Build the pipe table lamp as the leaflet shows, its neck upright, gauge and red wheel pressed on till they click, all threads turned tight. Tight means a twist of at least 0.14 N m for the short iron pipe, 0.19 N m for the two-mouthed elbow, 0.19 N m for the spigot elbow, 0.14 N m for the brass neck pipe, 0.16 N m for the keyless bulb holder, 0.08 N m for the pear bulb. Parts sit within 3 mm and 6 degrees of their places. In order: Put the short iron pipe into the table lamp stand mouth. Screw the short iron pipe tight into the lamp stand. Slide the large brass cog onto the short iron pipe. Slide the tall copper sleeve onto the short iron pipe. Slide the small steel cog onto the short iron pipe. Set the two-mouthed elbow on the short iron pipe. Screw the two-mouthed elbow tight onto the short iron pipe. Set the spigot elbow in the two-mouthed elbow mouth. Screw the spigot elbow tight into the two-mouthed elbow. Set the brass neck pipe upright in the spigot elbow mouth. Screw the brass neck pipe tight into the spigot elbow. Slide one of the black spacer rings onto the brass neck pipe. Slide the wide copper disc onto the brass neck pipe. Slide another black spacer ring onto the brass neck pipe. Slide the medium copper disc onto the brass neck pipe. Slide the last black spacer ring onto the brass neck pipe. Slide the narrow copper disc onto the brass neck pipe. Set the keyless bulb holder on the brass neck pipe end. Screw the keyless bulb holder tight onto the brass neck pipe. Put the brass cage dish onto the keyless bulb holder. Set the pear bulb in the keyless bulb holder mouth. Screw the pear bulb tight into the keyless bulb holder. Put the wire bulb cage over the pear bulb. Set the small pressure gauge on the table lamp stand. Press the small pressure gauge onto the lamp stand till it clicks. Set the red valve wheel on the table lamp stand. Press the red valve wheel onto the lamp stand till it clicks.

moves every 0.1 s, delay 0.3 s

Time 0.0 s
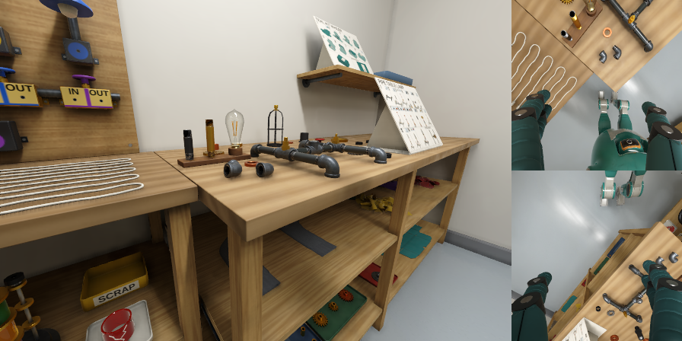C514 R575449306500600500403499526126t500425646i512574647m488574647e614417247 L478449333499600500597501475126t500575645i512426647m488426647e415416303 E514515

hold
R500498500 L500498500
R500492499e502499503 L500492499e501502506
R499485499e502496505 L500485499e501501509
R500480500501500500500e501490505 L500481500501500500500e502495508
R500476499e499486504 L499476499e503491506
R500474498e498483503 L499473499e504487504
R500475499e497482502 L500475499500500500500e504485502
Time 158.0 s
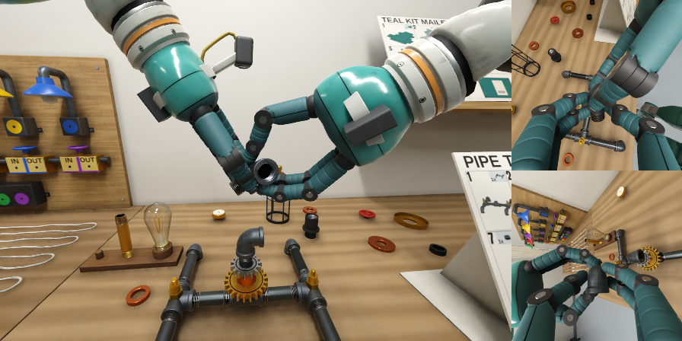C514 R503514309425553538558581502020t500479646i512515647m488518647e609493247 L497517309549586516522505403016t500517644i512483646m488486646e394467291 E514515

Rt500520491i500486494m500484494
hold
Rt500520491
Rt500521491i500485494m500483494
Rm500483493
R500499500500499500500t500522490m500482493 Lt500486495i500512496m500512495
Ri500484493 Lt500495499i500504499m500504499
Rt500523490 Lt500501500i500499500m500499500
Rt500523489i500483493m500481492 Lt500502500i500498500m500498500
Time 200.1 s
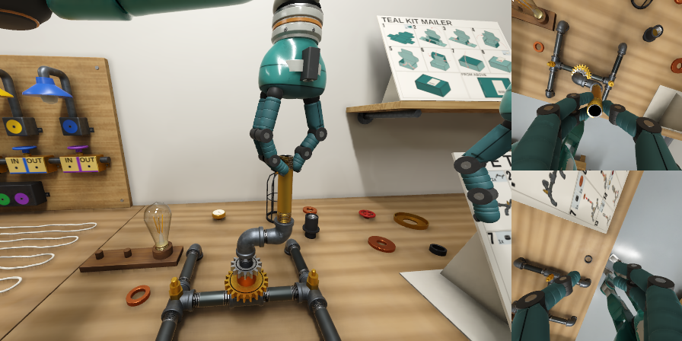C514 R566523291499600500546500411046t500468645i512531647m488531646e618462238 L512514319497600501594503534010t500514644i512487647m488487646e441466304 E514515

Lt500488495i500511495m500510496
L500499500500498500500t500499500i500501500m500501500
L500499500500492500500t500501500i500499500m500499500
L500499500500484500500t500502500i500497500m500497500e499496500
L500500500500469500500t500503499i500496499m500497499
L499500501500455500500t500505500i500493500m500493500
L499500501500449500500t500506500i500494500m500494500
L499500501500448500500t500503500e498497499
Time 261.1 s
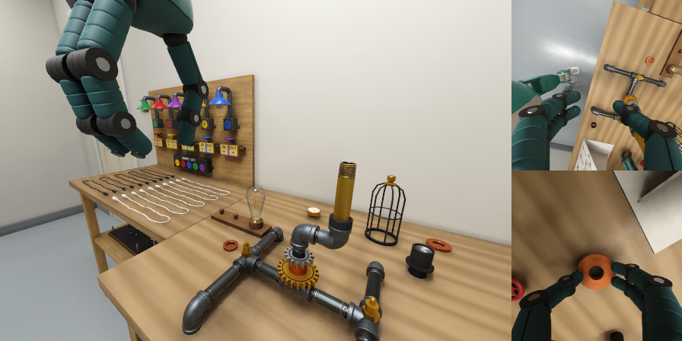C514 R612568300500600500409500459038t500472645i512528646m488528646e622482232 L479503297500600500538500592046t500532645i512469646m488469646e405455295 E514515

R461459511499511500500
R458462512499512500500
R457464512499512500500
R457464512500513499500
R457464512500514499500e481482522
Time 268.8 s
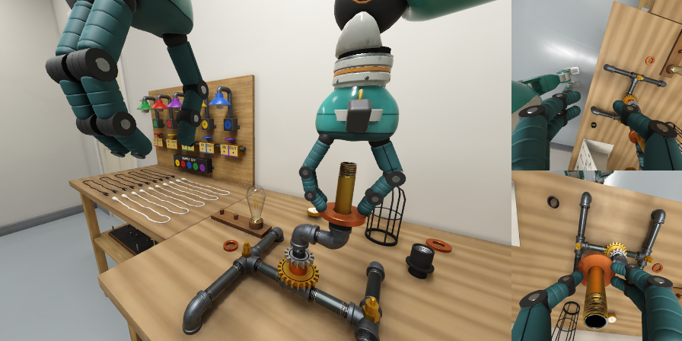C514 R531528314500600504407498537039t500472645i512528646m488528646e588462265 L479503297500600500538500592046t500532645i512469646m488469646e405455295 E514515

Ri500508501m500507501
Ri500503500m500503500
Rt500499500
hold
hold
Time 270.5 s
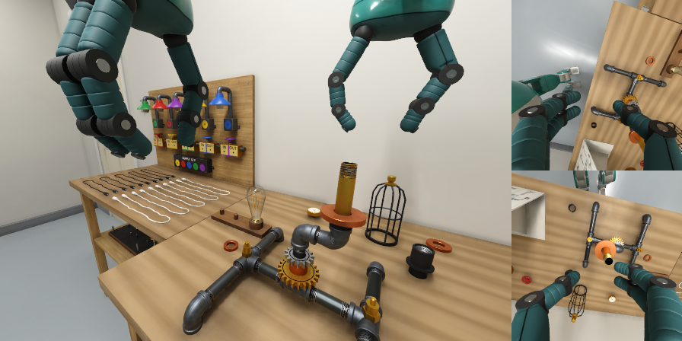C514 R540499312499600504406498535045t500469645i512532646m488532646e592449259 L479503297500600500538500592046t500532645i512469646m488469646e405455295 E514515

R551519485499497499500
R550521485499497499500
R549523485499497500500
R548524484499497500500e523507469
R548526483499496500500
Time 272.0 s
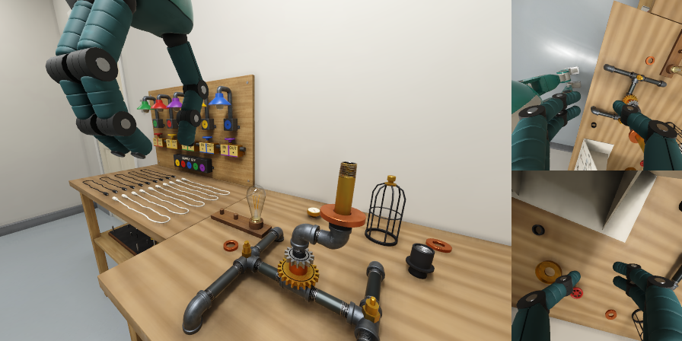C514 R619536285499600501402499518046t500468646i512531647m488531647e630462213 L479503297500600500538500592046t500532645i512469646m488469646e405455295 E514515

R540531476500498500500
R537531473500497500500
R533532471
R526527474500499499500
R520523477500499499500
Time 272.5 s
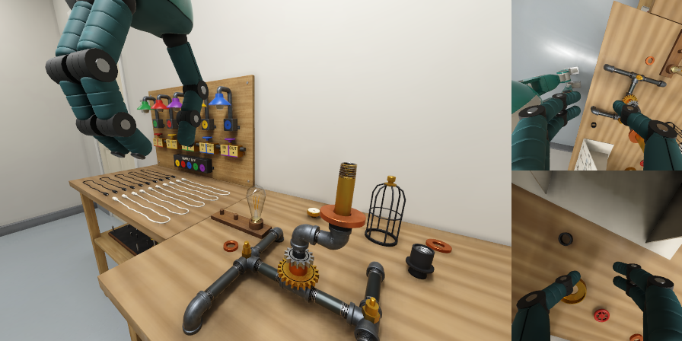C514 R642553272500600500401500512046t500468646i512531647m488531647e632466204 L479503297500600500538499592046t500532645i512469646m488469646e405455295 E514515

R515517482
R511512487
R505506494
hold
R500500500
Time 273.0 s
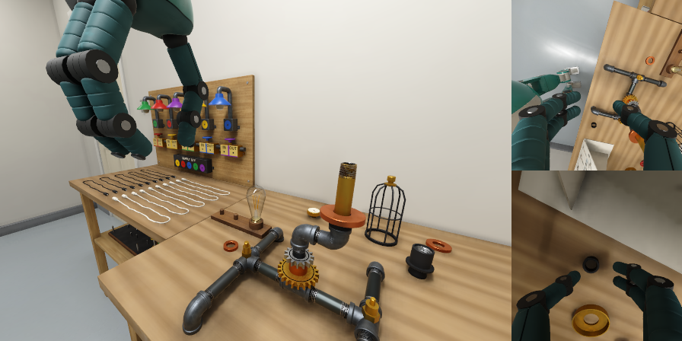C514 R654565260500600500401500510046t500468646i512531647m488531647e633469199 L479503297500600500538500592046t500532645i512469646m488469646e405455295 E514515

hold
R500501501
R503507503
R506513504500499501500
R505516503
R502517501
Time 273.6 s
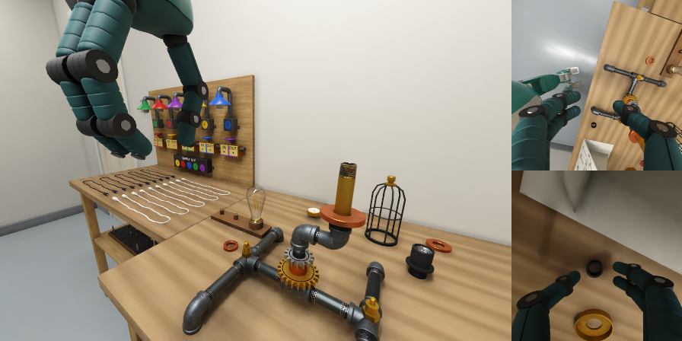C514 R655567259500600500401500510046t500468646i512531647m488531647e633470198 L479503297500600500538500592046t500532645i512469646m488469646e405455295 E514515

R500514500
R500509500
R500504500
R500504500
Ri500500499
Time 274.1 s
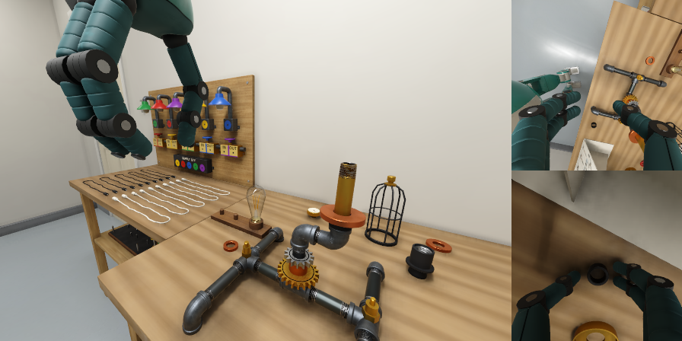C514 R657574260500600500400499509046t500468646i512531647m488531647e633475202 L479503297500600500538500592046t500532645i512469646m488469646e405455295 E514515

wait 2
Rm500499500
R500502500
R500494500i500500501
R500484500
R500476500
R499477500
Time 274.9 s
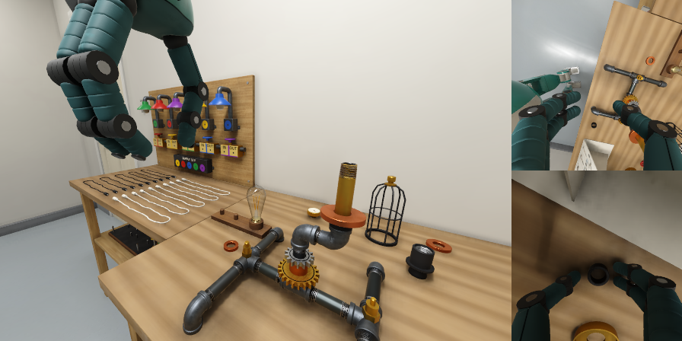C514 R657574260500600500400500509046t500468646i512531646m488531647e633476202 L479503297500600500538500592046t500532645i512469646m488469646e405455295 E514515

R500487500
hold
hold
R500501500
hold
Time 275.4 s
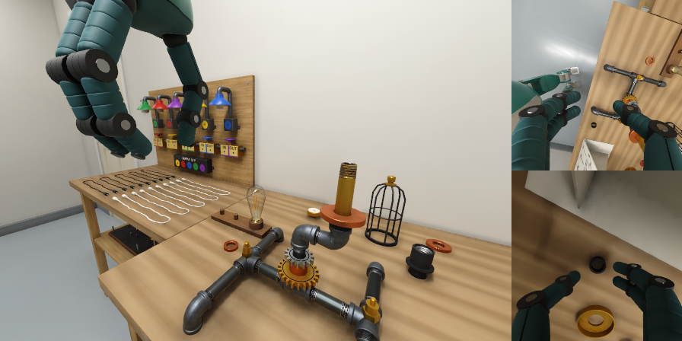C514 R657565260500600500400500509046t500468646i512531647m488531647e633471199 L479503297500600500538499592046t500532645i512469646m488469646e405455295 E514515

hold
hold
hold
R500500499
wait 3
R500508499
R499515499
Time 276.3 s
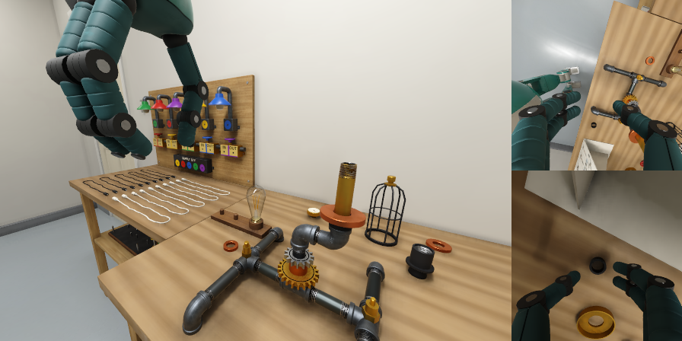C514 R657566260500600500400500509046t500468646i512531647m488531647e633471199 L479503297500600500538500592046t500532645i512469646m488469646e405455295 E514515

R499518500499500500500
R500517501
R500514500
R500510500
hold
R500503500
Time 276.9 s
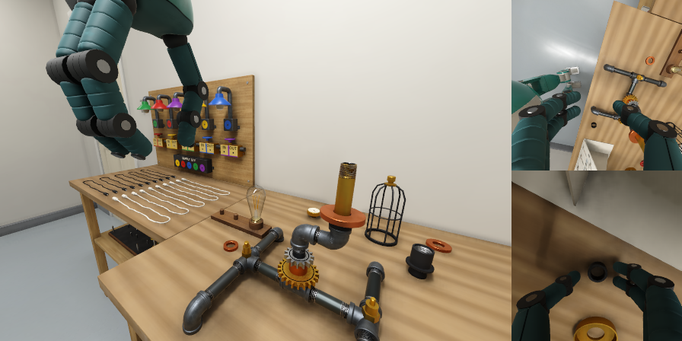C514 R657572260500600500400500509046t500468646i512531647m488531647e633475201 L479503297500600500538500592046t500532645i512469646m488469646e405455295 E514515

hold
Ri500499500
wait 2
R500501500m500501500
R500493500
R500484500i500499499
R501477500
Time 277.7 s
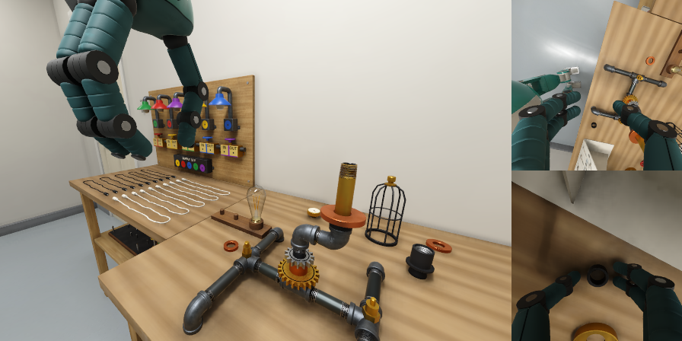C514 R657574260500600500400500509046t500468646i512531647m488531647e633476202 L479503297500600500538500593046t500532645i512469646m488469646e405455295 E514515

R500478500
R500487500i500501501
Ri500501501
R500502500
hold
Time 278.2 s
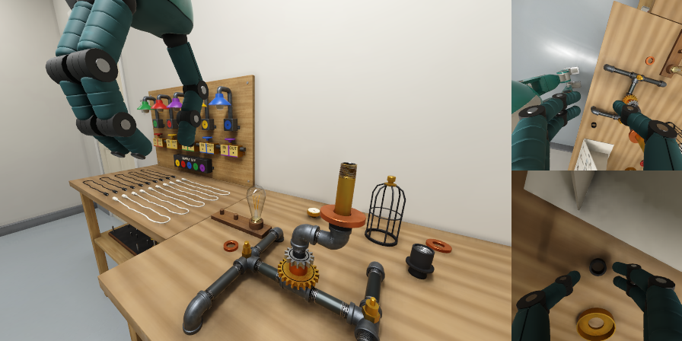C514 R657566260500600500400500509046t500468646i512530646m488531647e633471199 L479503297500600501538499592046t500532645i512469646m488469646e405455295 E514515

hold
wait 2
R500500501501501499500
hold
R501499500500500500500
hold
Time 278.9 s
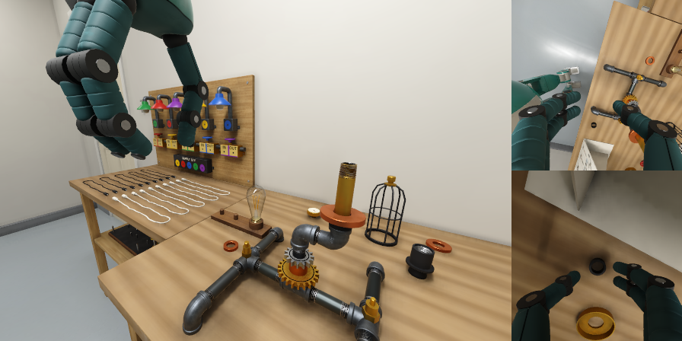C514 R657566259500600500400500509047t500468646i512531647m488531647e633471199 L479503297500600500538500592046t500532645i512469646m488469646e405455295 E514515

R500500500
R500502500
R500508500
R499514500e500505507
R499518500
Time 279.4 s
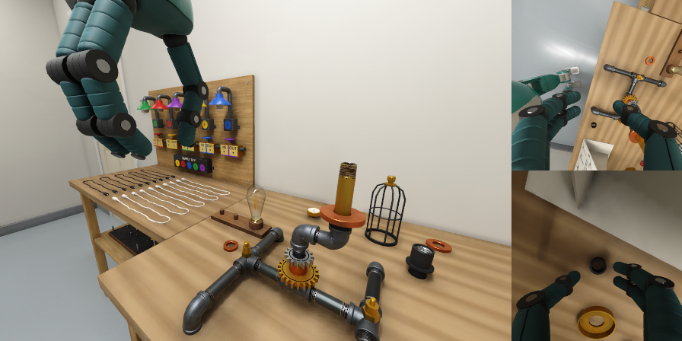C514 R657566260500600500400500510047t500468646i512531647m488531647e633471199 L479503297500600500538500592046t500532645i512469646m488469646e405455295 E514515

R500517501500499500500
R500514500
R500509500
R500504500
Rm500499500
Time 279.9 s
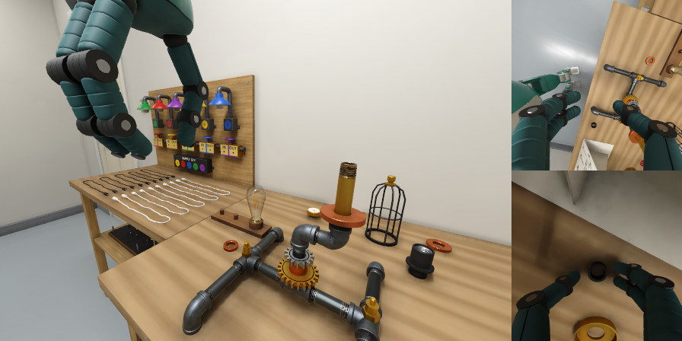C514 R657573260500600500400500509047t500468646i512531647m488531647e633474202 L479503297500600500538500592046t500532645i512469646m488469646e405455295 E514515

hold
hold
R500501499t500501500
R500499499t500505500i500495500m500496500
Rm500495500
Rt500506500i500495500m500495500
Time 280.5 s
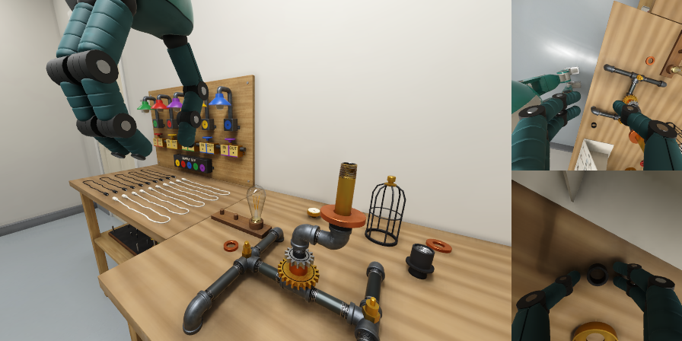C514 R657574260500600500400500509047t500468646i512531647m488531647e633475202 L479503297500600500538500593046t500532645i512469646m488469646e405455295 E514515

Rt500506500i500495500m500495500
Rt500506500i500495500m500495500
Rt500506500i500495500m500495500
Rt500506500i500495500m500495500
Rt500506500i500495500m500495500
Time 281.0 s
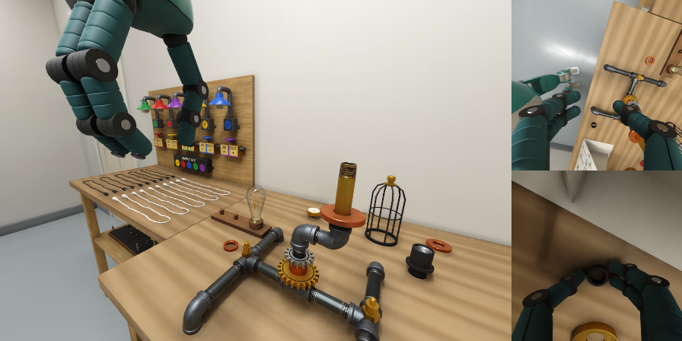C514 R656574260500600500400500509032t500475646i512525647m488525647e633475202 L479503297500600500538500592046t500532645i512469646m488469646e405455295 E514515

Rt500500499i500495500m500500499
Rt500505498i500497499m500497499
Rt500511495i500493497m500492497
Rt500514495i500492497m500490497
hold
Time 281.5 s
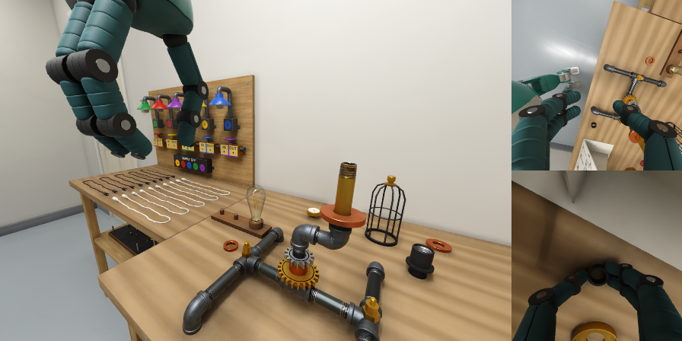C514 R656574260500600500400500509025t500479646i512520647m488522647e633475202 L479503297500600500538500592046t500532645i512469646m488469646e405455295 E514515

Rt500511496
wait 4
R500494500
R499488500
R496486504500496500500
R490486509500491500500
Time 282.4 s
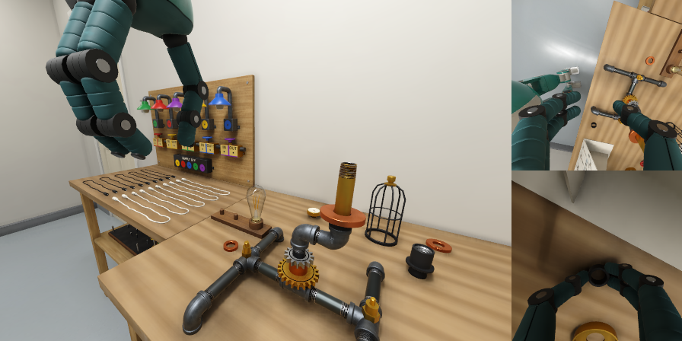C514 R656574260500600500400500509022t500481645i512519646m488522646e633475202 L479503297500600500538500592046t500532645i512469646m488469646e405455295 E514515

R481485518500482500500
R473483526500473500500
R466483532499464500500
R462482535499457500500
R462481535500453501500
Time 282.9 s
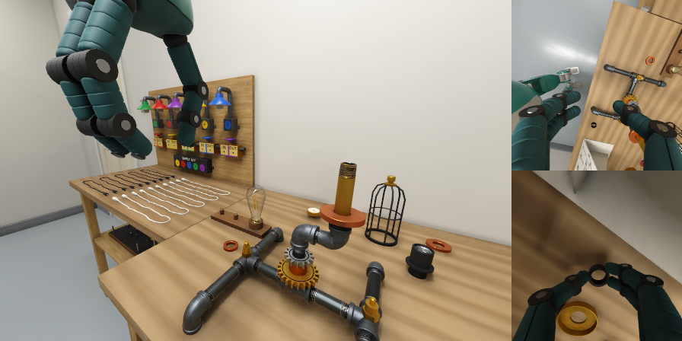C514 R650566265500600500401500489022t500481645i512519646m488522646e633472202 L479503297500600500538500592046t500532645i512469646m488469646e405455295 E514515

R464482533500452501500t500512496i500491497m500489497
R464482530500451501500t500514495i500490496m500487496e493497524
R465482527500450500500t500515494i500488496m500486496
R466482524500451500500
R465483522500451501500i500489496
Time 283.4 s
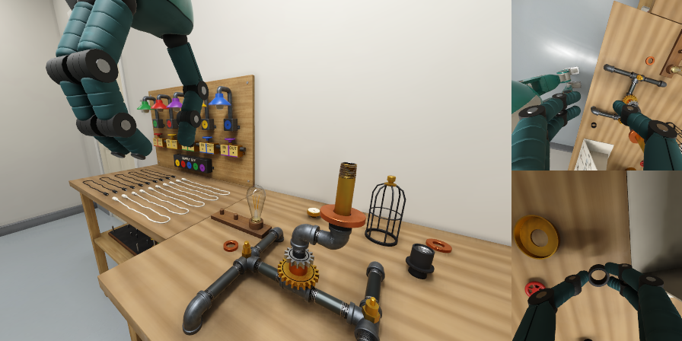C514 R631556284500600499442499419022t500481645i512519646m488521646e631472213 L479503297500600500538500592046t500532645i512469646m488469646e405455295 E514515

R466482520500451501500
R467481518500451501500
R466480516500450501500
R466480514500451501500
R465480513500451501500e490493519
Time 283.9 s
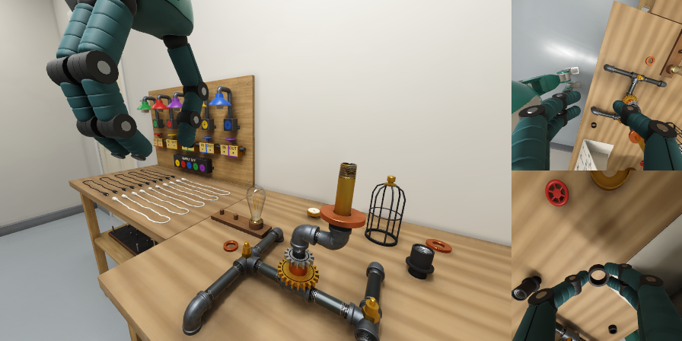C514 R612547296500600499530499405021t500481645i512518646m488521646e626471224 L479503297500600500538500593046t500532645i512469646m488469646e405455295 E514515

R464480512500450501500e489492519
R464480510500450501500
R464479510500451502500
R462480509499450502500
R461479509500450501500
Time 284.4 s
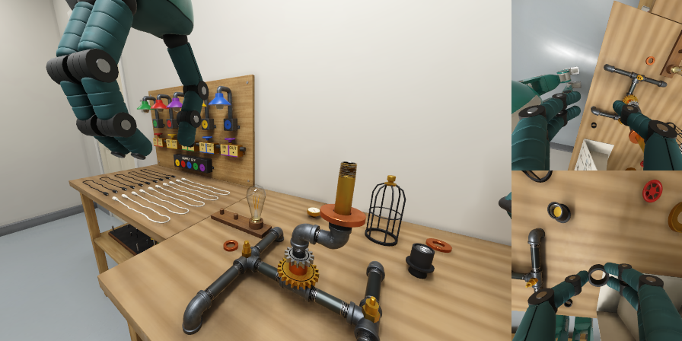C514 R593535304500600499594500467021t500481645i512518646m488521646e621468235 L479503297500600500538500592046t500532645i512469646m488469646e405455295 E514515

R461478509500451501500
R460478508500451502500
R457477508500451502500
R455476508500451502500e473489524
R453475509500453502500
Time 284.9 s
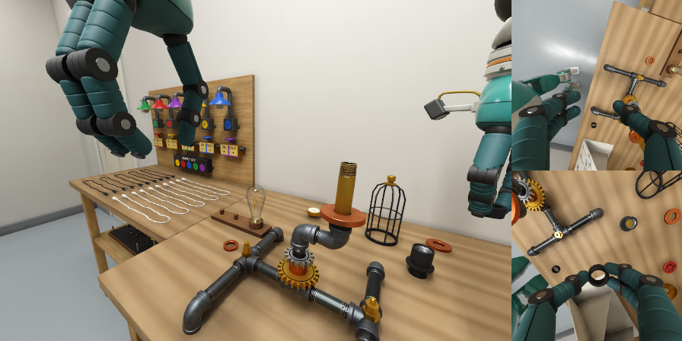C514 R572524309499600498583502556021t500481645i512518646m488521646e613465246 L479503297500600500538500592046t500532645i512469646m488469646e405455295 E514515

R453475509500456501500
R459479507500464501500
R466482506500473501500t500513495i500491497m500488496
R475486505500481501500t500510497i500493498m500490497
R482490503500488501500
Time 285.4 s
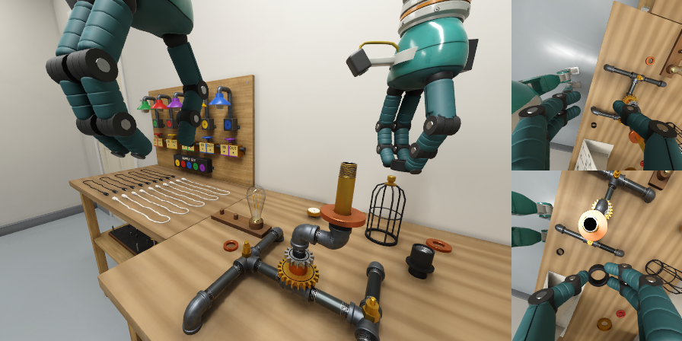C514 R547511314499600497511503599021t500481645i512518646m488521646e598460258 L479503297500600500538500592046t500532645i512469646m488469646e405455295 E514515

R491495501500494501500
R497499500t500511496
hold
hold
hold
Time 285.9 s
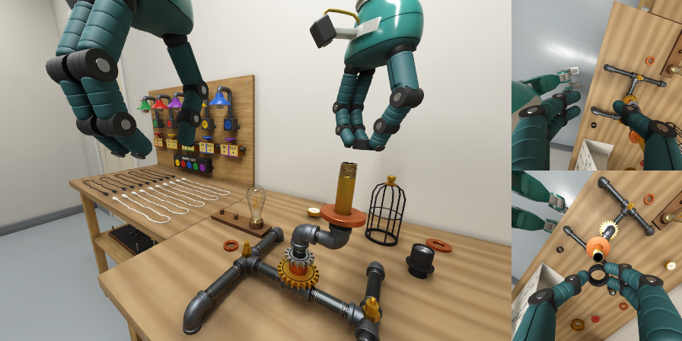C514 R537505315498600496484503599022t500481645i512519646m488521646e588458264 L479503297500600500538500592046t500532645i512469646m488469646e405455295 E514515

hold
R501500501
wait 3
R494504499502500499500
R488507498503500498500
R487508497503500498500
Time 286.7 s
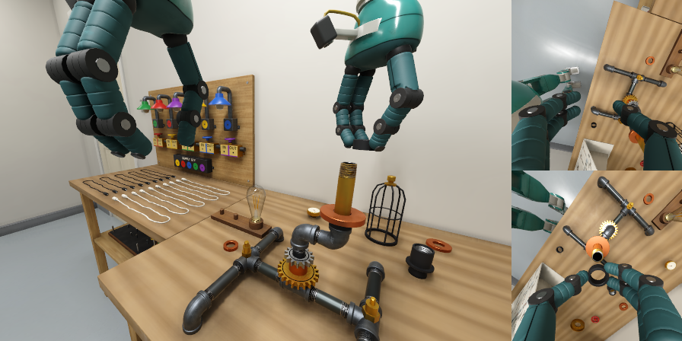C514 R537505316498600496485503599022t500481645i512519646m488521646e588458264 L479503297500600500538500592046t500532645i512469646m488469646e405455295 E514515

R489507498503500498500
R493504499502500499500
hold
R500500500
hold
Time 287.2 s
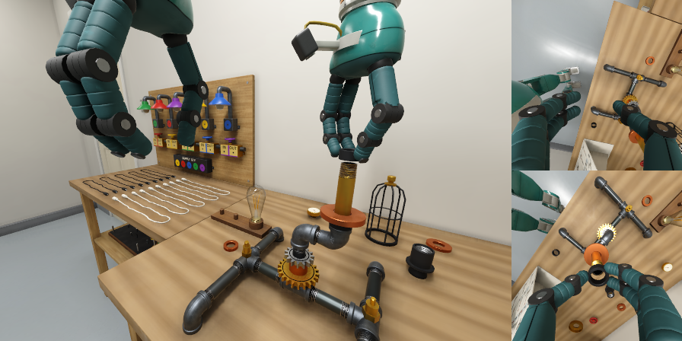C514 R532509315501600501485499599022t500481645i512519646m488521646e587459265 L479503297500600500538500593046t500532645i512469646m488469646e405455295 E514515

hold
R500502500
R500504499
R500505499
R500504500
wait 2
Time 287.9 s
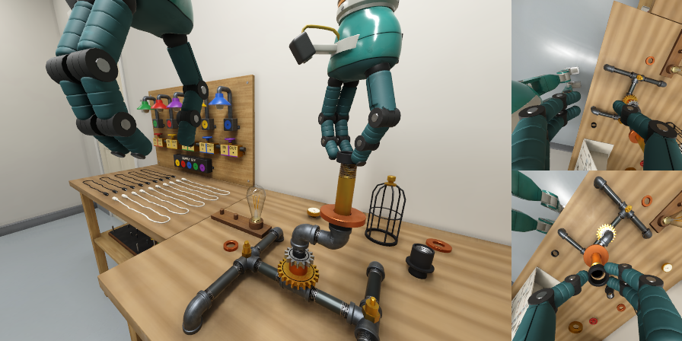C514 R532510315501600501485499599022t500481645i512519646m488521646e587459265 L479503297500600500538500592046t500532645i512469646m488469646e405455295 E514515

hold
R500509500
R500519500499500501500
R500526499
R500527500
R499524500
